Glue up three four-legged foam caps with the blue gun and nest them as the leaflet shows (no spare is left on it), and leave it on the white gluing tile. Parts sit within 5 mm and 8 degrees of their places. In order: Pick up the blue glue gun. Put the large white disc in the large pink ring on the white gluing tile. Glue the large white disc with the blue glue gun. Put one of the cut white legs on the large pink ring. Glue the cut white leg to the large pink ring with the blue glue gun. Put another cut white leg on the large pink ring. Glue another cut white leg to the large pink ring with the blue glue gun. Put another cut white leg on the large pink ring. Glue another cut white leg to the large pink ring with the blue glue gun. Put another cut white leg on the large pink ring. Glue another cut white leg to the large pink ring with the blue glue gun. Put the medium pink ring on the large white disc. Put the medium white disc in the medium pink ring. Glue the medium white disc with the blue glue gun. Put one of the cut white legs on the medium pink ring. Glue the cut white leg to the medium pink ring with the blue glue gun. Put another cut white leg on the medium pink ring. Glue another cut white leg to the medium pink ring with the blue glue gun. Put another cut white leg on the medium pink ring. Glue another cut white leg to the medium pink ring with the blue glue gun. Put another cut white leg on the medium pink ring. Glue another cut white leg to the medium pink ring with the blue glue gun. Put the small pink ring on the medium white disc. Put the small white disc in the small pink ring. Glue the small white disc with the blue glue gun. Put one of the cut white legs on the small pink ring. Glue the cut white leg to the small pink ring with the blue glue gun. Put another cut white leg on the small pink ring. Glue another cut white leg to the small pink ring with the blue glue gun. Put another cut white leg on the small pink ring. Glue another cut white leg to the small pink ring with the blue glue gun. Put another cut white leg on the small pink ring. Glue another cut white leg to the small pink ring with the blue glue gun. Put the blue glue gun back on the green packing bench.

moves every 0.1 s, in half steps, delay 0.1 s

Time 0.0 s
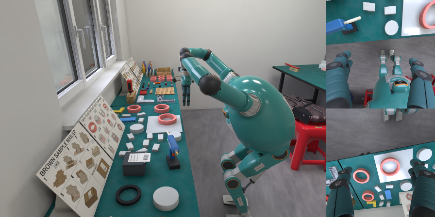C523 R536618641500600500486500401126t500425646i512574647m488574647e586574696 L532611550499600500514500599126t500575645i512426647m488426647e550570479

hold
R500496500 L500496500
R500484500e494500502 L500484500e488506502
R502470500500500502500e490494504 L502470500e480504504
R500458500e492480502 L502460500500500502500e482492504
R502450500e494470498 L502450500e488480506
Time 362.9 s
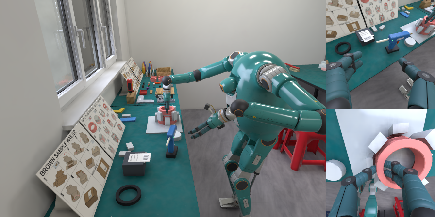C523 R503662619499600502500498600013t500484645i512513647m488514646e562607662 L535622474435562544556500583082t500550646i512451646m488451647e646595429

R500508500
hold
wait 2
Rt500504499i500496499m500497499
Rt500499500i500499500m500499500
Rt500498500i500501500m500501500
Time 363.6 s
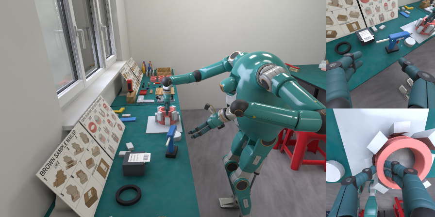C523 R503664619499600502500498600013t500484645i512513647m488514646e563608662 L535622474435562544556500583082t500550646i512451646m488451647e646595429

Rt500497500i500503500m500503500
Rt500497500i500504500m500504500
Rt500493500i500510500m500508500
Rt500493500i500511500m500509500
Rt500494500
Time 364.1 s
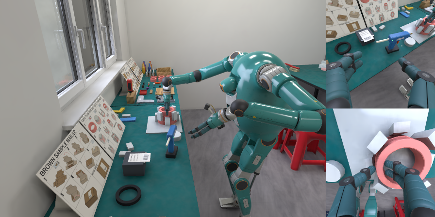C523 R503663619499600502500498600022t500479646i512518647m488518647e563608662 L535622474435562544556500583082t500550646i512451646m488451647e646595429

hold
Rm500502500
R500486500t500493500i500507499m500508500
R500462500t500485500i500515499m500516500
R503438488500498500500t500478500i500522500m500523500
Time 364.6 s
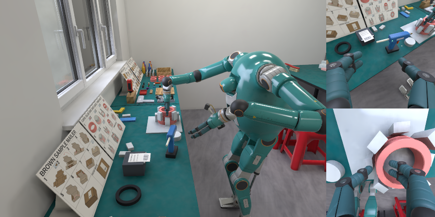C523 R503663619499600502500498600036t500473646i512526647m488526647e563608662 L535622474435562544556500583082t500550646i512451646m488451647e646595429

R507426469500490500500t500474500i500526500m500526500e479464494
R512438440500478498500t500478500i500523500m500523500
R519468408500462498500
R524500383500450498500
R523520377500448498500
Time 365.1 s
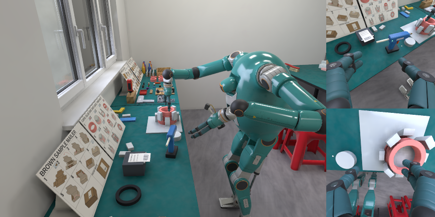C523 R505648606499600502484498599101t500440646i512559647m488559647e558602658 L536622474435562544556500583082t500550646i512451646m488451647e646595429

R522540383500450498500
R521556389498452498500
R520566403498460498500
R516574422498470500500
R509570449498482502500e506520459
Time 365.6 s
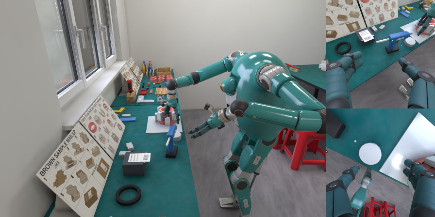C523 R511659576501600501442500582106t500439646i512561647m488561647e554606637 L535622474435562544556500583082t500550646i512451646m488451647e646595429

R505558471
R501536490
R502518498500500500500
hold
hold
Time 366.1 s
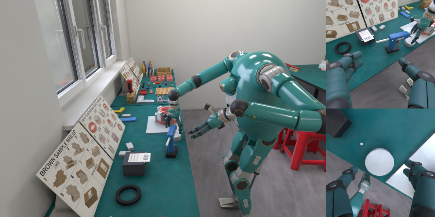C523 R513672569500600501436499577106t500439646i512561647m488561647e555610630 L535622474435562544556500583082t500550646i512451646m488451647e646595429

R504512500498500500500
R506528499
R506534499
R502532500
R502528500
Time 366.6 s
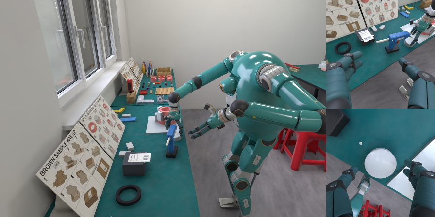C523 R514677569500600500436500577106t500439646i512561647m488561647e556613630 L535622474435562544556500583082t500550646i512451646m488451647e646595429

R502526500
R500514500
hold
hold
Rt500509500i500492500m500493500
Rt500513500i500489500m500489500
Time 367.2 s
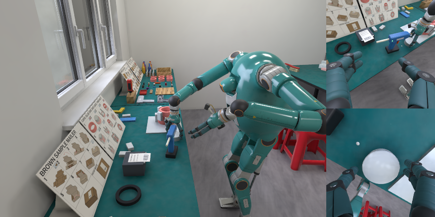C523 R514682568500600500436500577106t500439646i512561647m488561647e558615629 L535622474435562544556500583082t500550646i512451646m488451647e646595429

Ri500489500m500489500
Ri500489500m500489500
Ri500496500m500491500
Rt500491500i500501500m500501500
Rt500497500i500499500m500500499
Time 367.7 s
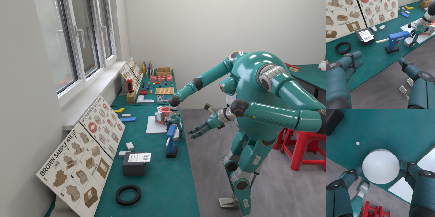C523 R514682568500600500436500577082t500450646i512549647m488549647e558615629 L535622474435562544556500583082t500550646i512451646m488451647e646595429

Rt500503500i500496500m500498500
Rt500511500i500489500m500490500
Rt500511500m500490500
Rt500510500i500490500m500490500
Ri500491499
hold
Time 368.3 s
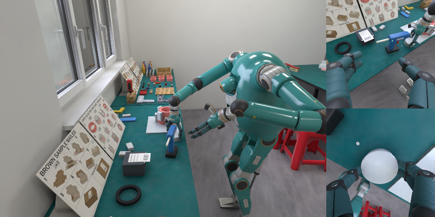C523 R514682568500600500436500577080t500448646i512545647m488546647e558615629 L535622474435562544556500583082t500550646i512451646m488451647e646595429

hold
Rt500511500m500492500
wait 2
R498476500 L498516516500496504500
R500450502500496498500 L496534537503492508500
R503434508500486500500 L494550555505486512500
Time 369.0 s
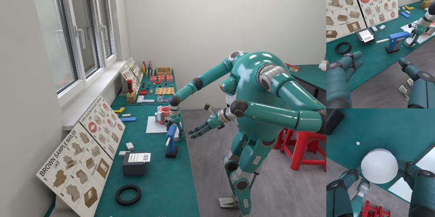C523 R514680568500600500436500577080t500448646i512545647m488545647e557614629 L535623475434561544555501583082t500550646i512451646m488451647e646596430

R507432513500476500500 L491562565506482516500e503586532
R512434517500462500500 L488570576508478519500
R514440517500452500500e487464529 L482574582510476523500
R513450513502448500500e488464523 L481574586508478523500
R511456507502450498500 L481574586508478521500
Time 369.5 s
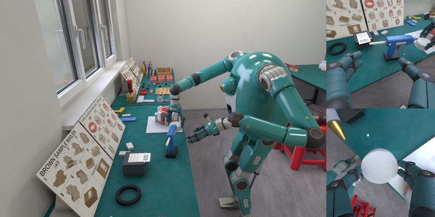C523 R516663572500600499417500556080t500448646i512545647m488546647e554607637 L532640493419547535540502592082t500550646i512451646m488451647e647623443

R508466499502456498500 L477578585508478521500
R503470488500464500500 L470572581508480521500
R499480474500478500500 L467564570506486516500
R497488468500490498500 L466554556503490512500
R496494476 L466538538503494506500
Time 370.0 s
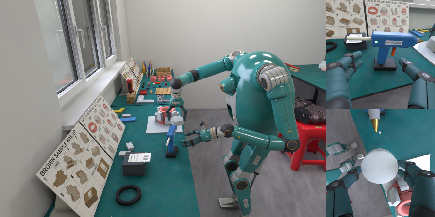C523 R517653570500600500403500524080t500448646i512545647m488546647e551601636 L524659514407529523524500597082t500550646i512451646m488451647e651651483

R497498492500500500500 L472524525
R500500500 L483512512
L494504503500500500500
L500500498
hold
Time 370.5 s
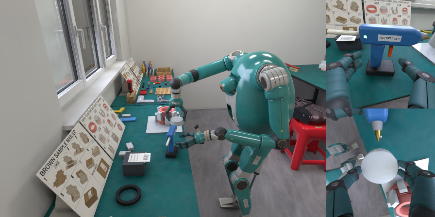C523 R517653567501600500403501522080t500448646i512545647m488546647e551600633 L518665520406526520521500598082t500550646i512451646m488451647e647654493

L498502500t500499499i500501500
R498500496502500500500 L484506504t500495499i500504500m500503500
R495500494504500502500 L471508509t500500499i500501500m500501500
R495500490 L465510510500498500500t500501500m500501500
R497500488 L467510509t500502500
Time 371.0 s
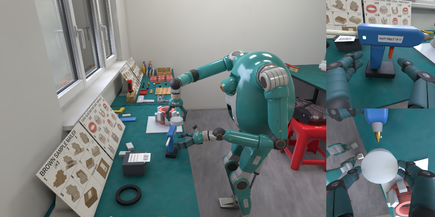C523 R516653567500600501403500522080t500448646i512545647m488546647e551599632 L515666521406526520521500598078t500547645i512453646m488452647e644655494

R499500490 L473508507
L476506502
L481506496
L487502493
L493502495
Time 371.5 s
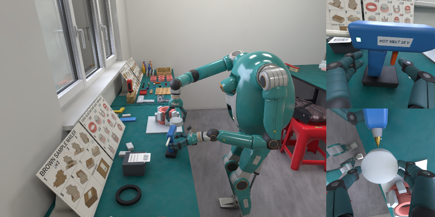C523 R516653565500600502403499522080t500448646i512545647m488546647e551599630 L508668522405526520520500598080t500549645i512452646m488452647e637656496

hold
hold
Lt500495500i500505500m500504500
Lm500505500
Lt500495500i500505500m500505500
Lt500502500i500505500m500505500
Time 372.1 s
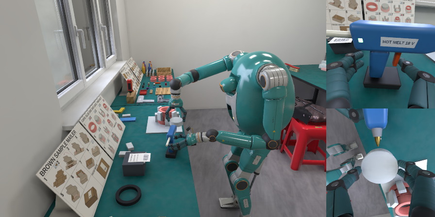C523 R516653565500600502403499522080t500448646i512545647m488546647e551599630 L507668521405526520520500598077t500547645i512454646m488453647e636656495

Lt500502500i500505500m500505500
Li500505500m500505500
Li500505500m500505500
Li500505500m500505500
Li500505500m500505500
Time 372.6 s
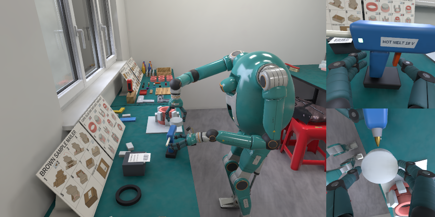C523 R516653565500600502403499522080t500448646i512545647m488546647e550599630 L507668521405526520520500598070t500548645i512461646m488461647e636656495

Li500505500m500505500
Li500505500m500505500
Li500505500m500505500
Li500505500m500505500
Li500505500m500501500
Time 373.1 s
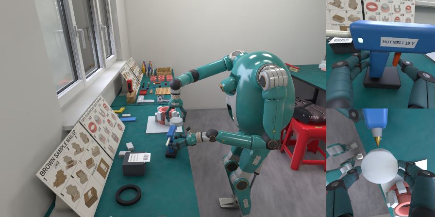C523 R516653565500600502403499522080t500448646i512545647m488546647e550599630 L507668521405526520520500598063t500548645i512468646m488468647e636656495

Li500505500
Lt500489500i500506499m500508499
Lt500477498i500514496m500516496
Lt500469495i500521494m500522494
Lt500475495i500521493m500522493
Lt500475493i500525492m500526492
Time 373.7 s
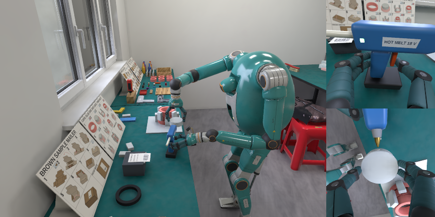C523 R516653565500600502403499522080t500448646i512545647m488546647e550599630 L507668521405526519520500598049t500539645i512473646m488471646e636656495

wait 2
Lt500487498i500512497m500513497
Lt500499500i500499500m500499500
Lt500501500i500498500m500498500
Lt500502500i500497500m500497500
Lt500501500i500497500m500497500
Lt500504500i500489500m500489500
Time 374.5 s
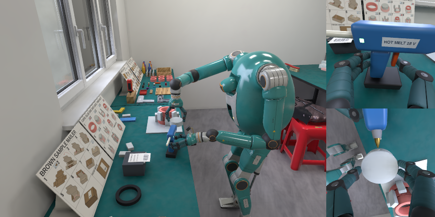C523 R516653565500600502403499522080t500448646i512545647m488546647e551599630 L507668522405526520520500598054t500542645i512472646m488470647e636656495

Lt500510500i500480500m500482500
Lt500510500i500483500m500485500
Lt500508500i500490500m500492500
Lt500500499i500498500
Lt500495500
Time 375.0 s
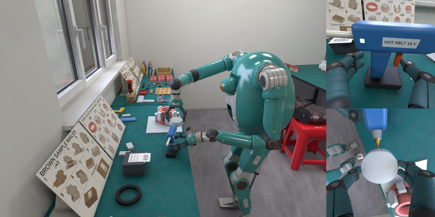C523 R516653565500600502403499522080t500448646i512545647m488546647e550599630 L507668521405526520520500598084t500554645i512454647m488453647e636656495

Lt500493500
R503500512
R508500535500500498500
R508498561500498498500 Lt500498500
R503494584 Lt500497500
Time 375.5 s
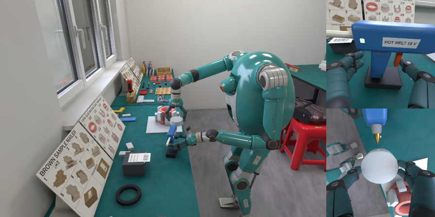C523 R517653568500600502403500522080t500448646i512545647m488546647e551600633 L507668522405526520520500598079t500549645i512454647m488453647e636656495

R492488601500494500500
R481486611500488500500
R471484612500486500500e519474583
R468482614502486500500 Lt500497501
R465480610502486500500
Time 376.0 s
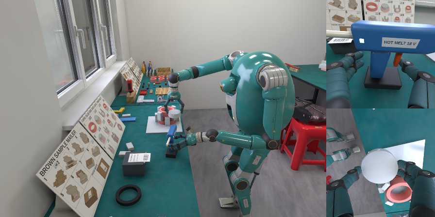C523 R514650595500600501401500515080t500448646i512545647m488546647e555597656 L507668522405526520520500598078t500549645i512454647m488453647e636656495

R463484610500486498500
R463488606500486500500 Lt500497500
R467492594502486500500
R473496573502490500500
R479504552500494500500
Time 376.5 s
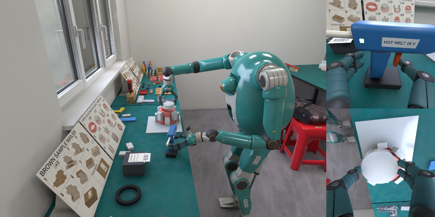C523 R504646623500600502400500502080t500448646i512545647m488546647e561592670 L507668522405526520520500598077t500548646i512454647m488453647e636656495

R489508529
R495506513
hold
R500500498
hold
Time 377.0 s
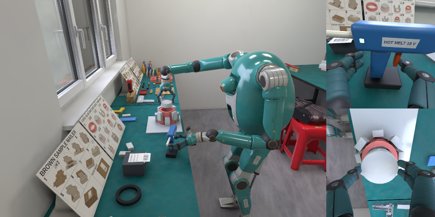C523 R501647631501600501400501499080t500448646i512545647m488546647e562591672 L507668522405526520520500598077t500548646i512454647m488453647e636656495

Lt500497499
hold
hold
Lt500498500
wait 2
R500514500
R500528500
